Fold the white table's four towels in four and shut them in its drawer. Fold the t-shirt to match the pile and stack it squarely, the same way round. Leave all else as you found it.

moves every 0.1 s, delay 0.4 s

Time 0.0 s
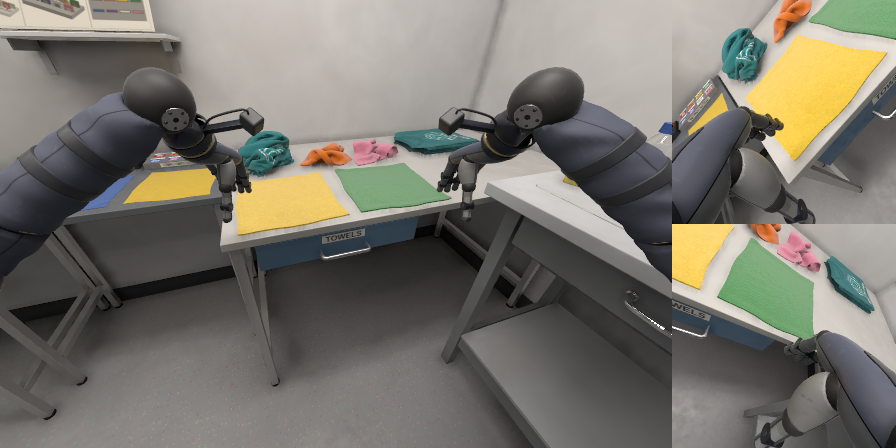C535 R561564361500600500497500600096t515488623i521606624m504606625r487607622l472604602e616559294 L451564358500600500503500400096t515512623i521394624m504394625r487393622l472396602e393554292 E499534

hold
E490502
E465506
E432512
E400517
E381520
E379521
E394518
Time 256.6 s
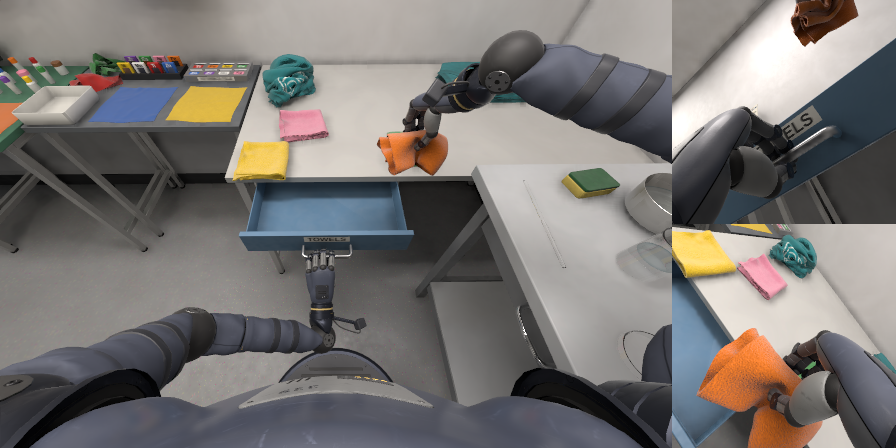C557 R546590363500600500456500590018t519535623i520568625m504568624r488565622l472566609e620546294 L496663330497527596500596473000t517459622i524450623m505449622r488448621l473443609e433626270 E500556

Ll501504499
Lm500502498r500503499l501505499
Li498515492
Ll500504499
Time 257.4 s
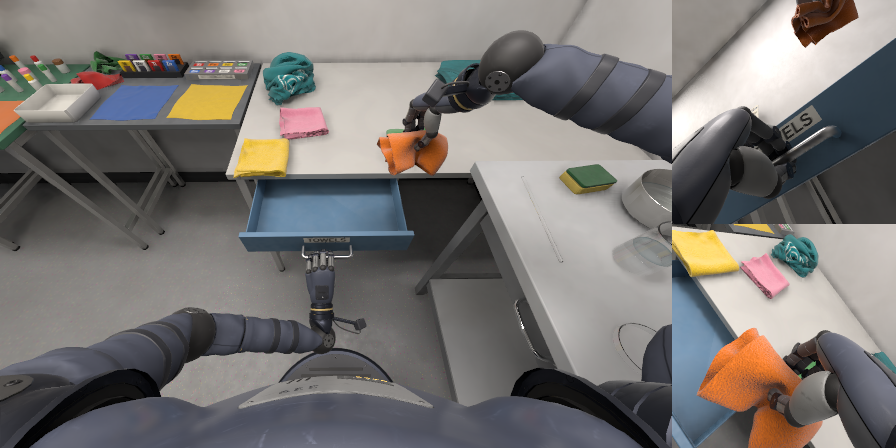C557 R546590363500600500456500590018t519535622i520568625m504568624r488565622l472566609e620546291 L496663329497527596500596473000t516458622i521450623m504451621r488450621l473443610e433626268 E500556

L499499494t506464479i498516492m500503499r501503499l501506498
L499499491
L499498488
L499498486r500504498
L499499486
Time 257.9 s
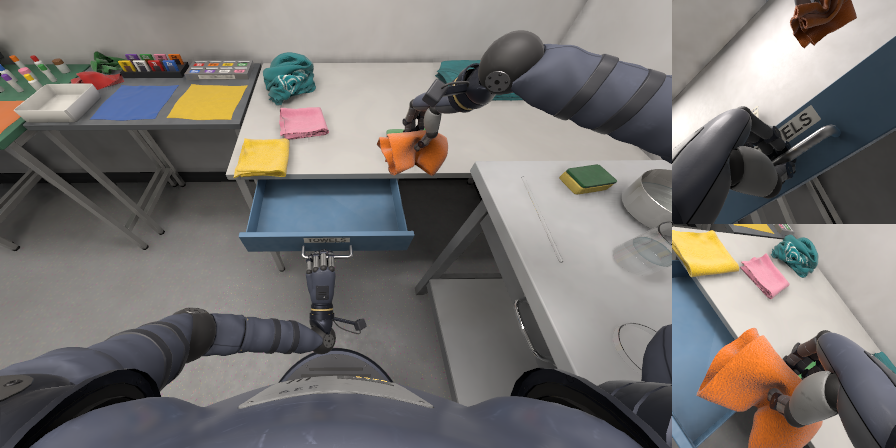C557 R546590363500600500456500590018t519535622i520568625m504568624r488565622l472566609e620546291 L496664329497527596499596473000t516458622i521450623m504450621r488450621l472443610e434626268 E500556

L500499489500501498500e496504490
L499499491e495504488
hold
hold
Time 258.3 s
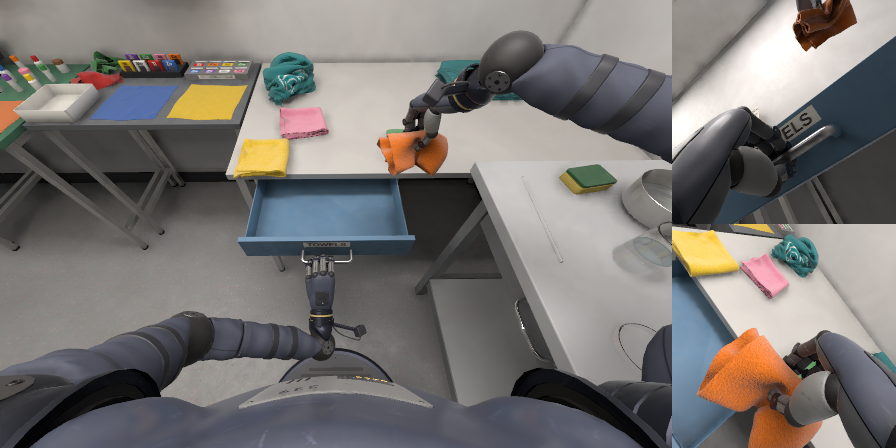C557 R546590363500600500456500590018t519535622i520568625m504568624r488565622l472566609e620546291 L496664325497527596499596473000t516458622i522450623m504451622r488450621l472443610e433627266 E500556

Lm500502499
hold
Lt504469483i498515493r501503499l501505499
Lt501486494i499506497m500501499r500501500l500502499
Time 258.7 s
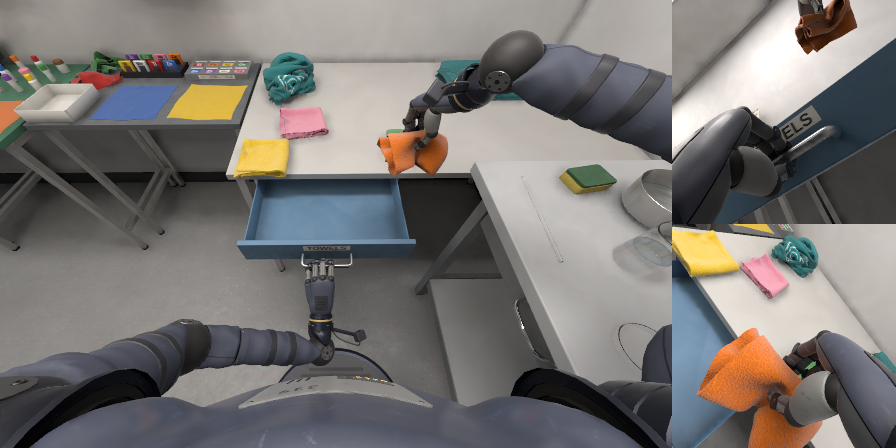C557 R546590363500600500456500590018t519535622i520568625m504568624r488565622l472566609e620546291 L496664323498527596499596473000t516458622i522450623m504451622r488450621l472443610e432628263 E500556

Lt500501500i501500500m500499500r500499500l500499500
L499499498t501502500i503499500m500498500r500498500l500498500
Lt501502500i501497500m500497500r500497500l500497500
Lt500501499i500497500m500497500r500497500l500496500
Lm500497500
hold
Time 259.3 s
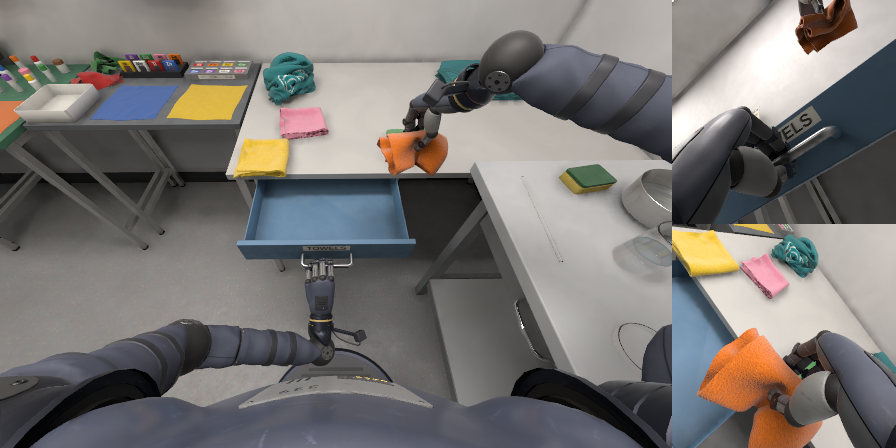C557 R546590363500600500456500590018t519535622i520568625m504568624r488565622l472566609e620546291 L496663323498527596500596473000t516460623i521449624m504451622r488449621l472443610e432628263 E500556

Lt500502500i501497500m500496500r500496500l500497500
Lt499510501i500490501m500490502r500491500l500491499
Lt499510502i500490502m500490503r500491500l500494499
Li499492502m500492503r500491500l500495499
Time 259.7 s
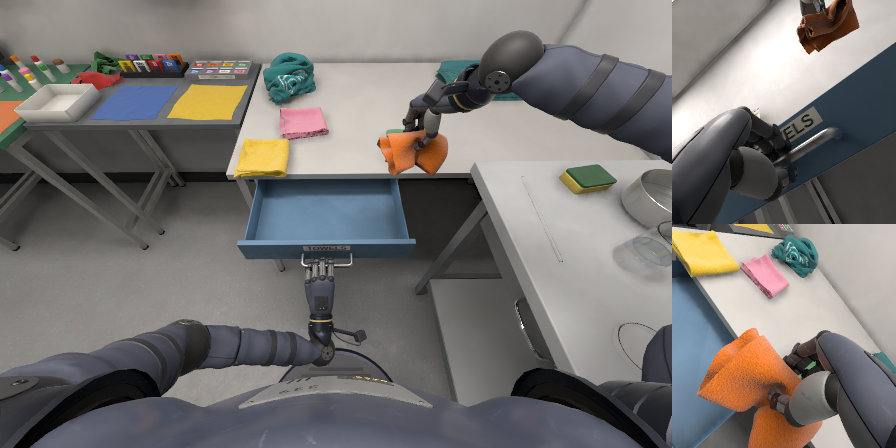C557 R546590363500600500456500590018t519535622i520568625m504568624r488565622l472566609e620546292 L496663323499527596501596473001t516463622i522446624m504446622r488446621l473438610e432628263 E500556

Li499496500m500496501
Li499498500m500497501
Lr500498501
hold
